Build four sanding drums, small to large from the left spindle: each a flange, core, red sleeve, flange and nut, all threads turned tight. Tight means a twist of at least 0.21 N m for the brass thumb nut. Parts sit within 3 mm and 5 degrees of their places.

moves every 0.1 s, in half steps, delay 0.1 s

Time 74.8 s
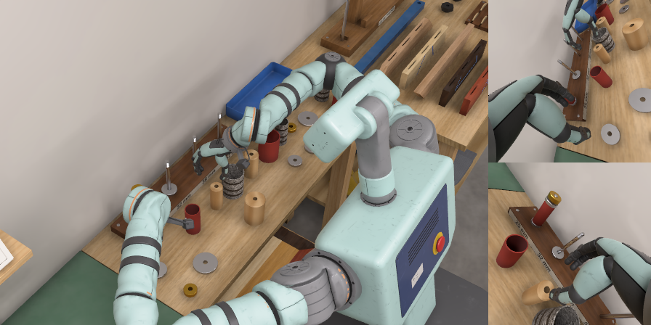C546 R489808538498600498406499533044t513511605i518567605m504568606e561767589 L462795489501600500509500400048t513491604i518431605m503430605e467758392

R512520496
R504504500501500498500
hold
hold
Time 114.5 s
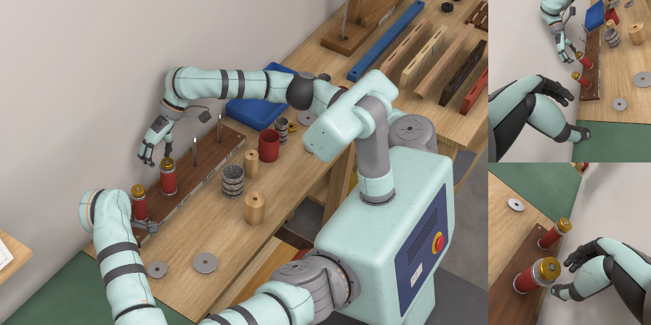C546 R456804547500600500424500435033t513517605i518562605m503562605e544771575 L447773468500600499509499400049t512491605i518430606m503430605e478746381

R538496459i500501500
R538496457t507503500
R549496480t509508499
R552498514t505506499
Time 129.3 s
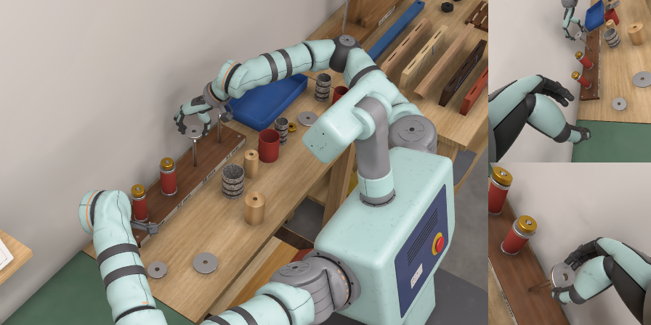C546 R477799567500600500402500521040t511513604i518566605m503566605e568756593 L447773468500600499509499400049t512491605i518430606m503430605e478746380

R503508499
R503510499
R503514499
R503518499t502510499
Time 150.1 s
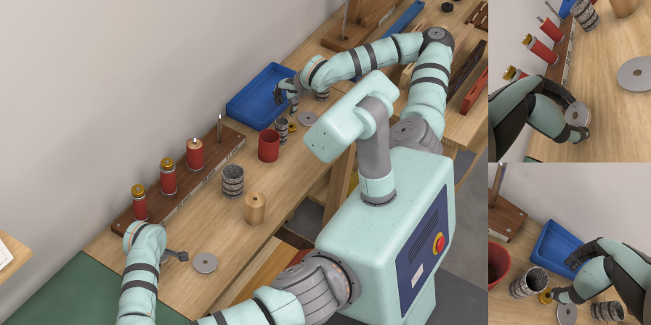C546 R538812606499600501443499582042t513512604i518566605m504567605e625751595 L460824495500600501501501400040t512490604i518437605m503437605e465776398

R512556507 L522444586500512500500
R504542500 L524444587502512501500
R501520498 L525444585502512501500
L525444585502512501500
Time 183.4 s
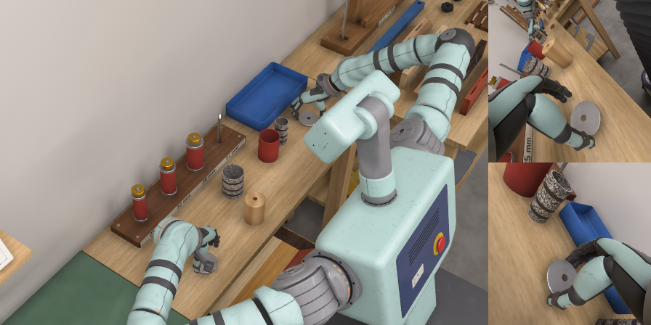C546 R555833618499600500402499521054t512505605i518571606m503572605e633749591 L486827493500600501454501411069t512501604i518420606m503420606e465782400

R501502498
R501486498
R497466497
R482438491502496501500
R464420482502494501500
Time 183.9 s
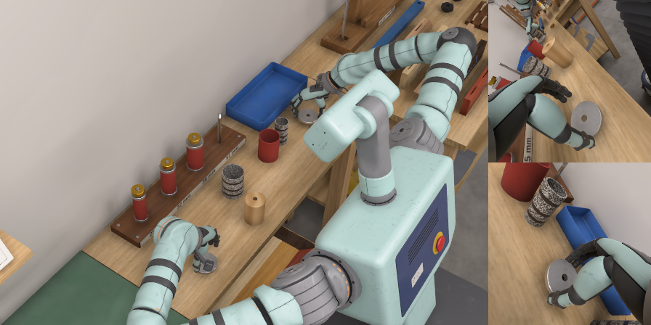C546 R554829618499600500402499520054t512506605i518571606m503572605e634747590 L486827493500600501454501411069t512501604i518420606m503420606e465782400

R446420472500490500500
R432430466500488500500
R420442464500486500500
R415452460500484500500
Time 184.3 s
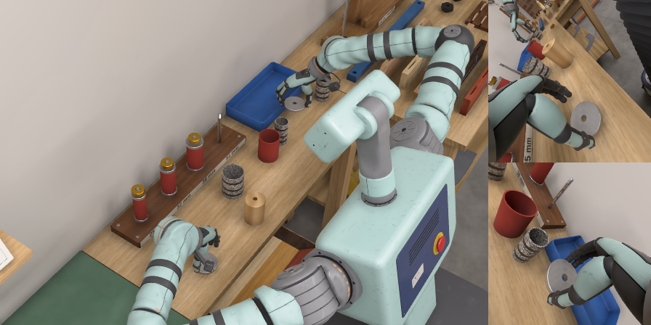C546 R541813612499600500401499512054t512506605i518571606m503572605e632746591 L486827493500600501454501411069t512501604i518420606m503420606e465782400

R412458457500484500500e434518530
R412462457499484502500e424516528
R409464458499484502500e420514524
R409466458500484500500
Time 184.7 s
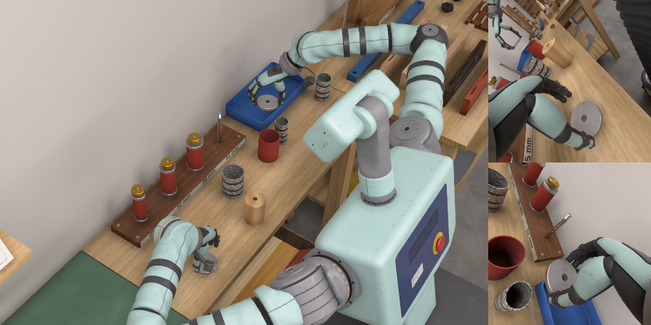C546 R521805603499600500400499500054t512506605i518571606m503572605e619750596 L486827493500600501454501411069t512501604i518420606m503420606e465782400

R412464457502484501500
R412466457501484503500
R419472459499484502500
R432482466500486500500
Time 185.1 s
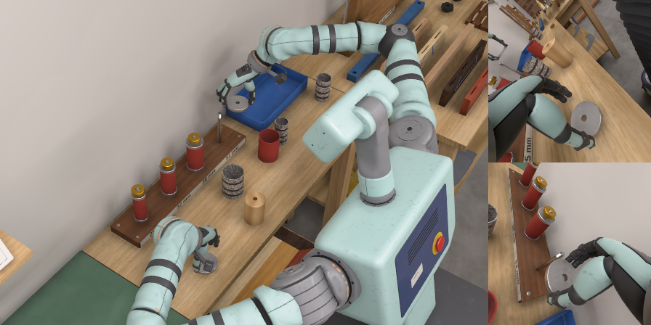C546 R501798594500600500401500488054t512506605i518571606m503572605e600752599 L486827493500600501454501411069t512501604i518420606m503420606e465782400

R453496477
R475508486501496503500
R491508494
hold
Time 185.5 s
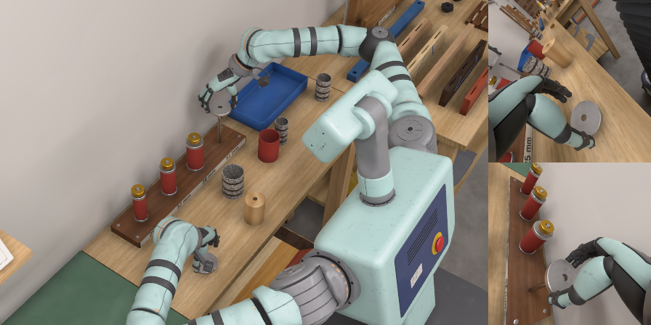C546 R492799589500600500402500482054t512506605i518571606m503572605e588754599 L486827493500600501454501411069t512501604i518420606m503420606e465782400

hold
hold
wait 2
R504496500
hold
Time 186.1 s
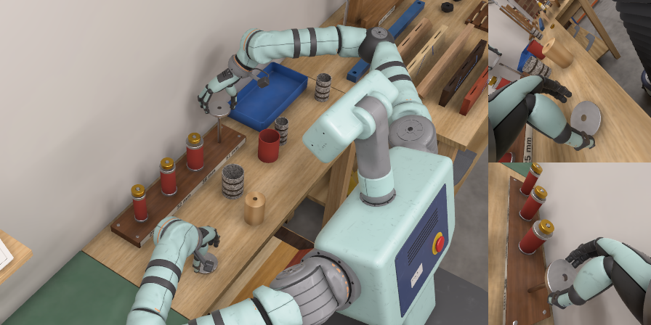C546 R492799589499600500402499482054t512506605i518571606m503572605e588754599 L486827493500600501454501411069t512501604i518420606m503420606e465782400

hold
hold
R501502498
R500508496
R501510496
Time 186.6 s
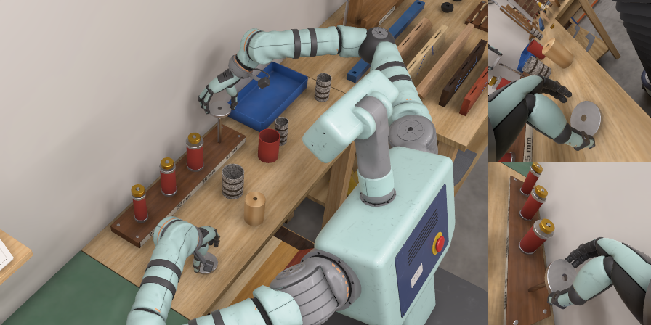C546 R492799589499600500402499482054t512506605i518571606m503572605e589755599 L486827493500600501454501411069t512501604i518420606m503420606e465782400

R501510496t500510500
R503514499
R503518499502500501500
R501522498
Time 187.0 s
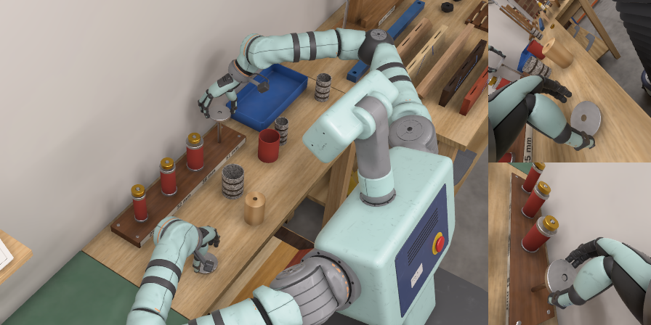C546 R492803589499600500402499482054t512506605i518571606m503572605e588756599 L486827493500600501454501411069t512501604i518420606m503420606e465782400

R501526498498500499500
R502528501488500497500
R500528504475500497500
R500528504469500496500
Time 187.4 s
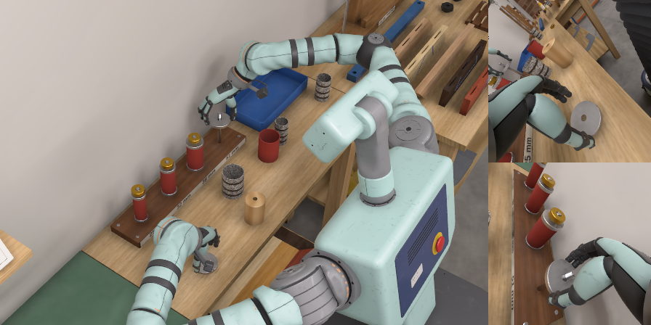C546 R492810589501600494402500482054t512506605i518571606m503572605e588759599 L486827493500600501454501411069t512501604i518420606m503420606e465782400

R502528505470500495500
R500530504472500495500
R500530504474500496500e479532494
R501534503484500498500e483526495
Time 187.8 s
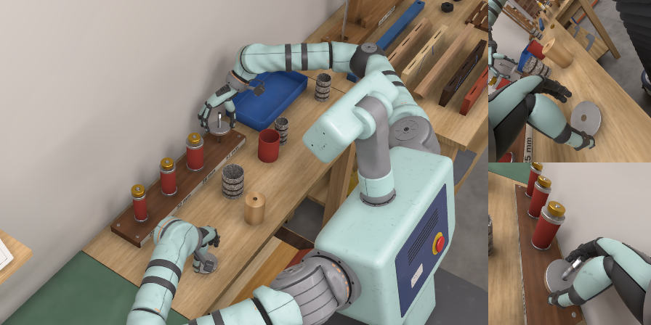C546 R492816590505596472402499482053t512505605i518571606m503572605e585767599 L486827493500600501454501411069t512501604i518420606m503420606e465782400

R502536501
R503536499
R503532499500500500500t500507500i499495500m500498500
R503524499t500502500i500498500m500499500
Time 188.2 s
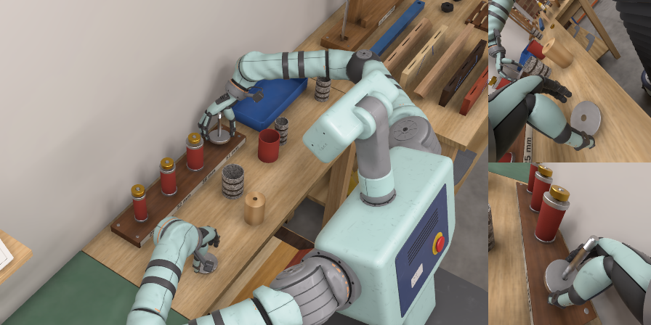C546 R492825590505594467402499482053t512506605i518571606m503572605e584771598 L486827493500600501454501411069t512501604i518420606m503420606e465782400

R503514499t500499500i500501500m500501500
Rt500499500i500501500m500502500
Rt500498500i500502500
Rt500498500i500503500m500503501
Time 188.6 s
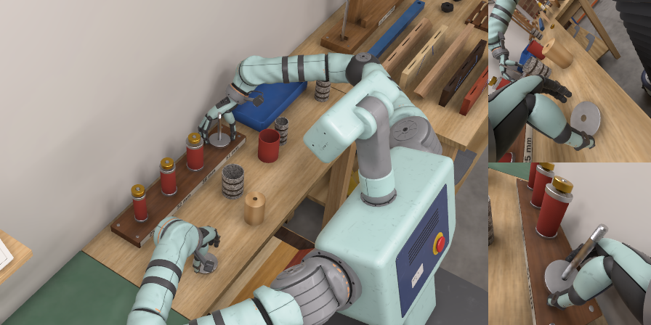C546 R492827590505594467402499482056t512504605i518573606m504572605e583774598 L486827493500600501454501411069t512501604i518420606m503420606e465782400

Rt500495500i500506500m500508501
Ri500506500m499510501
Rt501497500m499512501
R501498498m499511501
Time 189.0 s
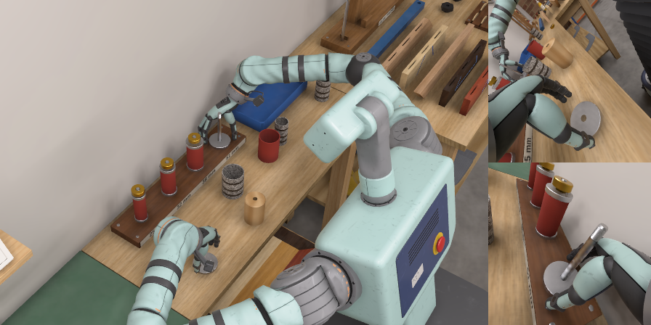C546 R492827590505594467402498482065t512499605i518579606m504575605e584774598 L486827493500600501454501411069t512501604i518420606m503420606e465782400

R501484498m499510501
R501466498m499507500
R504438491501498498500m500499500
R508422480503494499500t500502500i500499500m500499500
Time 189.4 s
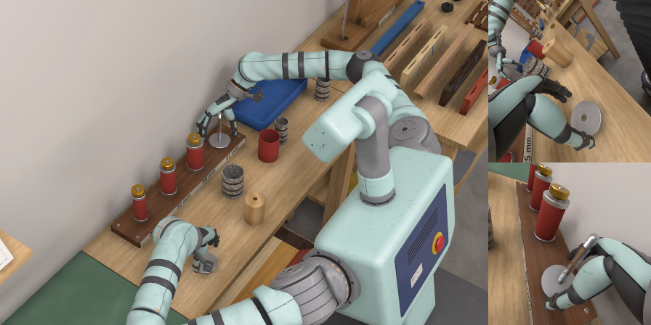C546 R492823590505594467402499482071t513499605i518580606m503586606e584772598 L486827493500600501454501411069t512501604i518420606m503420606e465782400

R515426461506488502500t500503500i500497500m500496500
R522438440507482503500m500496500e512462503
R527456420512478503500m500496500
R532472407514474503500m500496500
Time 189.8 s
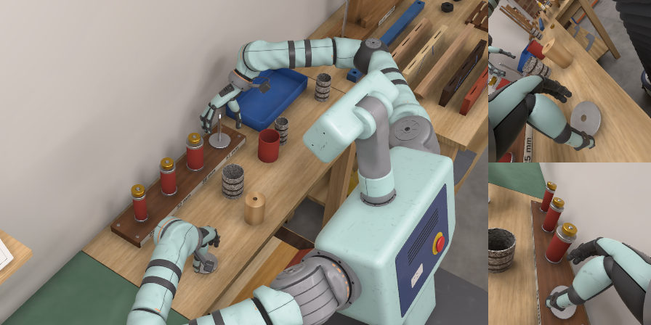C546 R496808580507596473404499472065t513501605i518577606m503581606e587763599 L486827493500600501454501411069t512501604i518420606m503420606e465782400

R534484402513470505500t500501500m501500500
R535492400513470505500t500507500i499496500m500499500
R536498398513470505500t499500500i500501500
R536500398510470506500t500506500i500497500m500497500
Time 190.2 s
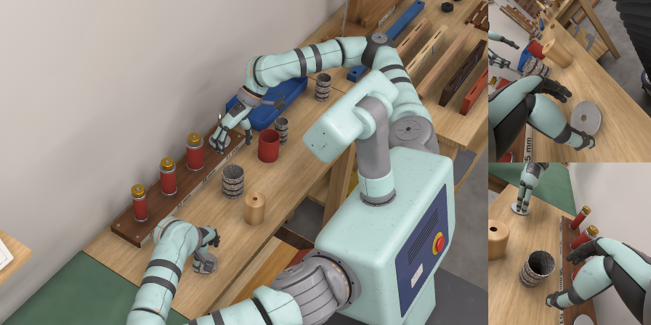C546 R503806559508599486412500452060t513505605i518575606m504580606e590759599 L486827493500600501454501411069t512501604i518420606m503420606e465782400

R535500400510470506500t500496500i500502500
R536502403512470509500
R535506406510472508500e470498495
R530512417508476507500
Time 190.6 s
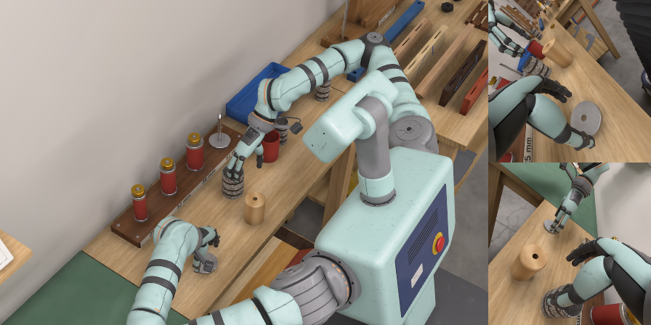C546 R511807538503600496425500434062t513503605i518576606m504577606e586758599 L486827493500600501454501411069t512501604i518420606m503420606e465782400

R523520442504484506500
R512524468503490503500
R507516488
hold
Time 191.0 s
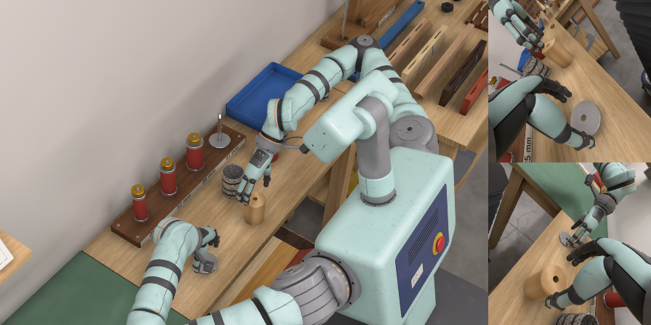C546 R515812528500600500433500426063t513501605i518577606m504577606e581760598 L486827493500600501454501411069t512501604i518420606m503420606e465782400

hold
hold
R503510499
R502526501
R500530500
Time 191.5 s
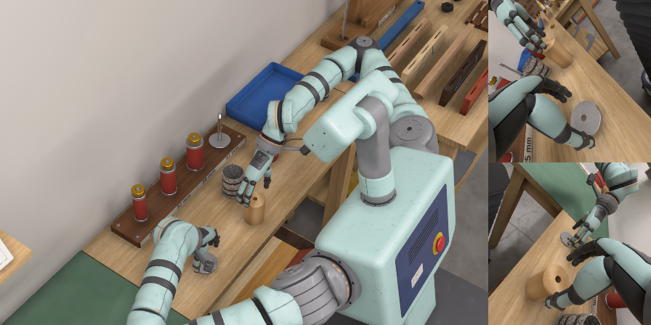C546 R515813528500600500433500426063t513501605i518577606m504577606e581761598 L486827493500600501454501411069t512501604i518420606m503420606e465782400

R503528499t500501500i500499500m500497500
R503520499t500506500i500494500m500492500
R503510499t500510500i500490500m500489500
Rt500510500i500491500m500495500
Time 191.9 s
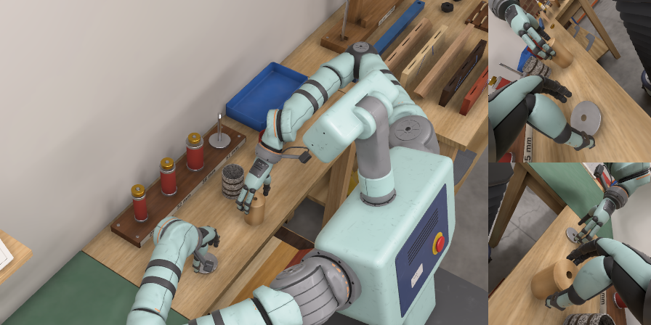C546 R515819528500600500433500426059t513503605i518575606m504574606e580765598 L486827493500600501454501411069t512501604i518420606m503420606e465782400

Rt500503500i500497500m500495500
Rt500498500m500499500
Rt500504499i500496499m500497499
Rt501512499i500492499m500496499
R503494499t501517498i500490499m500495499
R503478499m500495499
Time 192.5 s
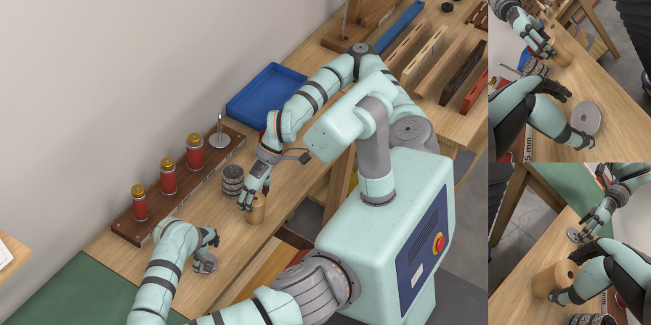C546 R515820528500600500433500426045t513509605i518567605m504567605e580766598 L486827493500600501454501411069t512501604i518420606m503420606e465782400

R500460500t500517497i499488498m500492498
R497436507500502500500
R494416521500506500500
R488414542500510500500t501517498m500493499
